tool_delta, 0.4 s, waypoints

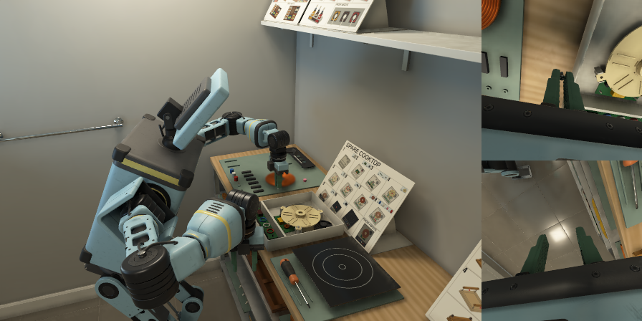R -18 704 810, 0 100 1, 100 0 1, 44. L 132 753 1380, -1 100 0, 27 0 -96, 8. Base. Camera 855, -2 42 91, 100 4 0

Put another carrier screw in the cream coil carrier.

R500500500500500500500 L597631501500501500492 B500500500
